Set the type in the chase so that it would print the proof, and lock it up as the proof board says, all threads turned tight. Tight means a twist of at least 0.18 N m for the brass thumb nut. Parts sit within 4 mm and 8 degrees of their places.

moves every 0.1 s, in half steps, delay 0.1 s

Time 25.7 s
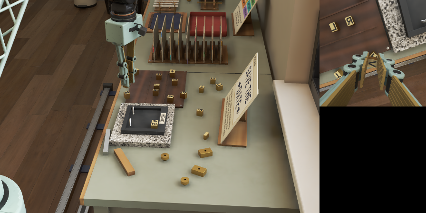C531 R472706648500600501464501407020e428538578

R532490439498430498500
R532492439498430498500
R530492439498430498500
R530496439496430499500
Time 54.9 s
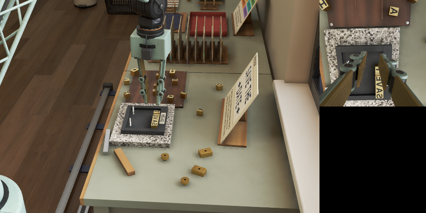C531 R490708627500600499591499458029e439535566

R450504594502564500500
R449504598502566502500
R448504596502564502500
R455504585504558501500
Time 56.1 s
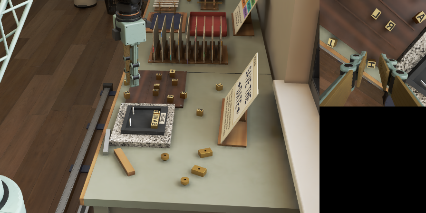C531 R473709656500600500542500409029e430542583

R483526492
R483534490
R485534492
R492528497
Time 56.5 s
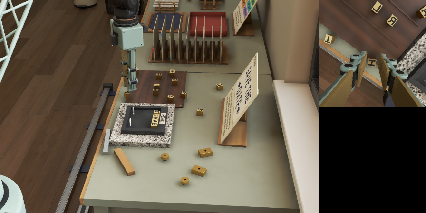C531 R470715655500600500542500409029e430544585

R498522498
R500512500
R500506500
hold
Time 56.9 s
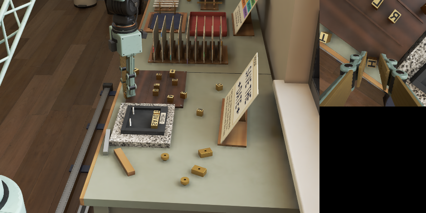C531 R470719654500600500542500409029e431545587

R500500500500502500483
hold
R500500500500500500500
hold
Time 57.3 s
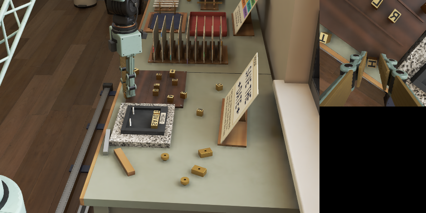C531 R470719654500600500541500409024e431545587

R500500500
hold
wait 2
R500480500
R503460495500496500500
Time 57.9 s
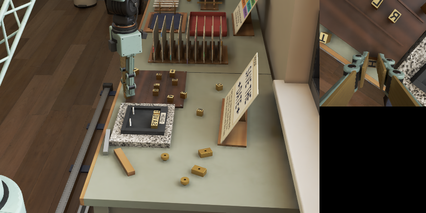C531 R470718654500600500541500409020e431545586

R513456480500484500500
R527470464500470500500
R543482442500454502500
R554486426498440500500
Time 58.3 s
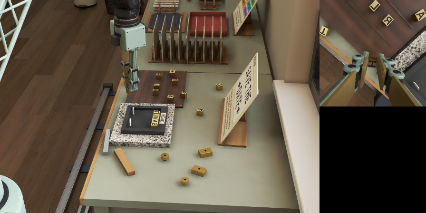C531 R475710647500600501561501420020e432539578

R560490419498436500500
R558490419498436498500
R558490421498436498500
R558488421498436498500
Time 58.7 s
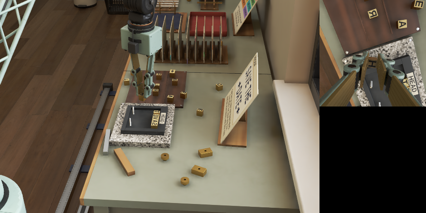C531 R489707627499600502593501464020e439535567

R551492428496442499500
R535494449496458499500
R521496473495476497500
R509498489497490496500
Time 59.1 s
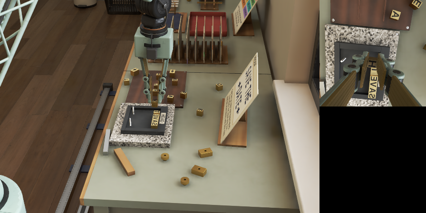C531 R496707618500600501600500491020e443534560

hold
hold
R500500502
hold
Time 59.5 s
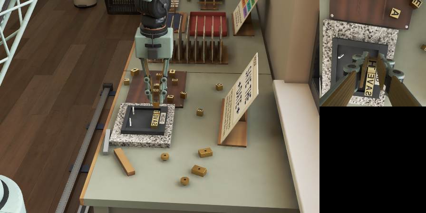C531 R497707618500600500600500491020e442533561

hold
R500510500
R500524500
R500530500
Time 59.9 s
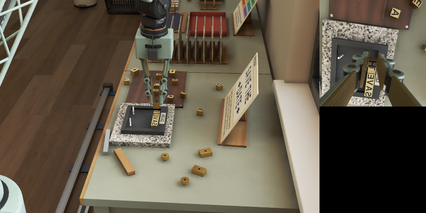C531 R497709618500600500600500491020e444535562

R500526498
R500518498500500500500
R502512498
R504506497
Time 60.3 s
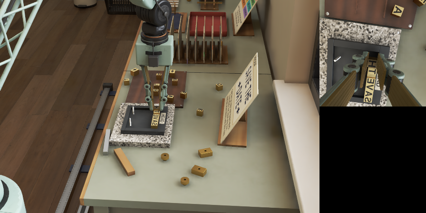C531 R497714617500600500600500491020e446537564

R505504495
R503502495
hold
hold
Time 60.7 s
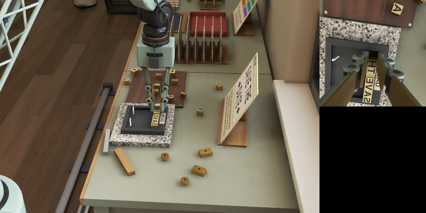C531 R497714617500600500600500491020e446537563

R502500500500500500510
R502500500500500500509
hold
hold
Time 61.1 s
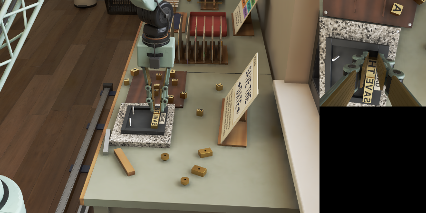C531 R497714617500600500600500491020e447537563

hold
hold
hold
hold
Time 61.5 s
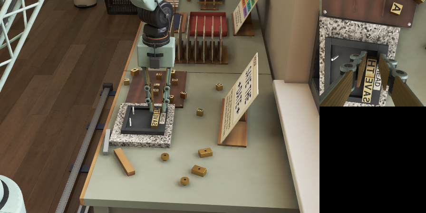C531 R498714617500600500600500491029e447537563

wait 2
R500482500
R503464504
R513466520500506500500
R528482541498514500500
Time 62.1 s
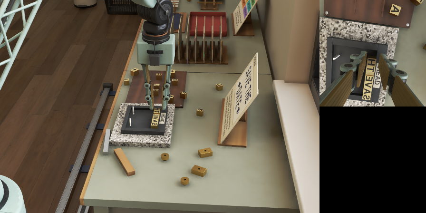C531 R498709617500600501600500490029e445535562

R548498568498522500500
R561502589500528500500
R568506598500532500500
R570504599502532500500
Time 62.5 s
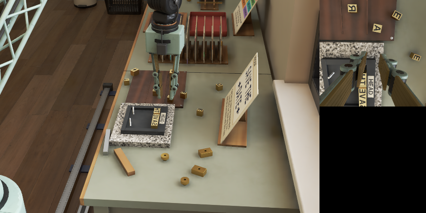C531 R509708633499600499596500473029e451545572

R568504598504532497500
R563506588504528497500
R545504566503522495500
R530504544503514495500
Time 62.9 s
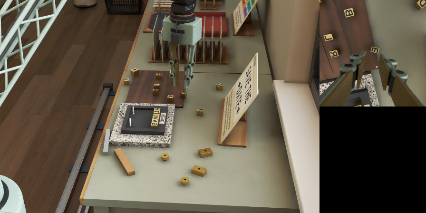C531 R523709654499600498587500451029e459559582

R513500522
R507502507504502497500
hold
hold
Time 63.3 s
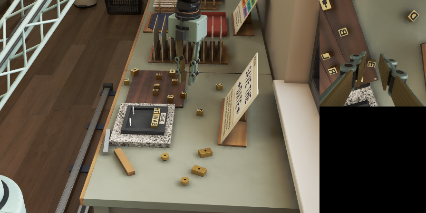C531 R525709657499600499585500448029e459560584

R490510487
R482520472
R479528465
R479532466
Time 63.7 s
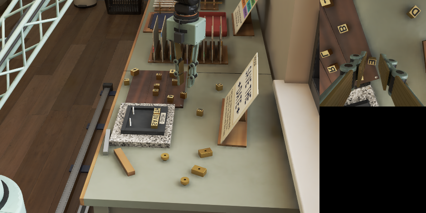C531 R523712653500600500585500448029e458558582

R487532478500502500500
R495528493
R500518500
hold
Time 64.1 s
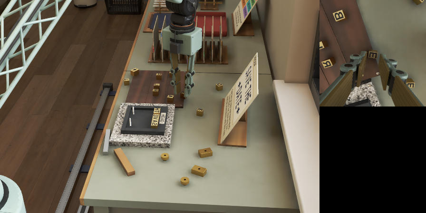C531 R520718649500600500585500447029e459558582

R500500500
hold
R500502500500500500483
R500500500
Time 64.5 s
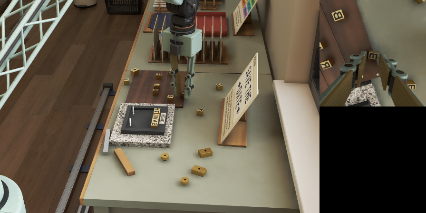C531 R520719649500600500585500447029e459559582

hold
hold
hold
hold
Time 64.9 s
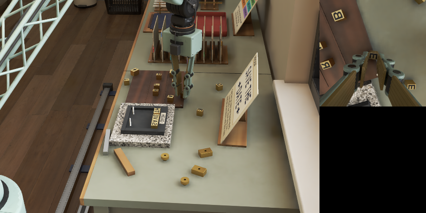C531 R520719649500600500585500447020e459559582

hold
R500500500500500500490
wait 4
R500480500
R498462498500504500500
R493458493500520500500
R488472487500538500500
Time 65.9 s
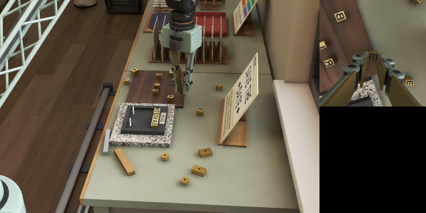C531 R520712649501600500581500442020e457555580

R483484478500558502500
R478490473500572502500
R476494473500576500500
R474496473498578500500
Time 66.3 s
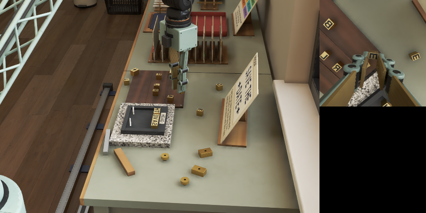C531 R515710643501600501543501410020e454550576

R476494471498578502500
R476494471498578502500
R476496471500578502500
R476494473500578502500
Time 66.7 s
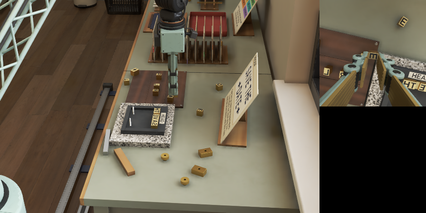C531 R509709636501600501478501403020e451545572

R476494473498578502500
R476496473498578502500
R476494471498578500500
R476494471500578500500
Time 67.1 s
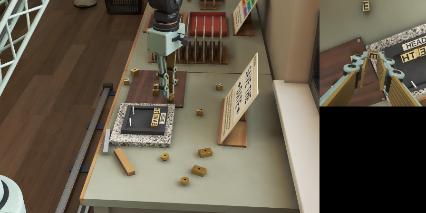C531 R504708630501600501427501432020e447541568

R476494471498578502500
R476494473498578502500
R476496475498576502500
R478496475500572502500
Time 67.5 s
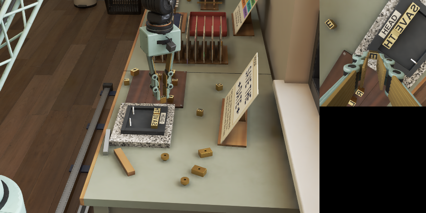C531 R500707625500600500403500477020e444537565

R483496478500558500500
R488496484498540500500
R495500495498520500500
R498500498
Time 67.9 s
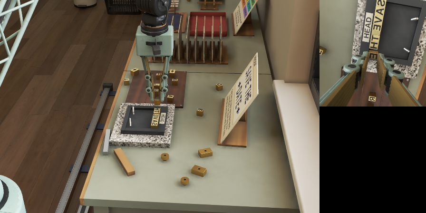C531 R497706622501600500400501509020e443535563

hold
hold
R500514502
R500526502
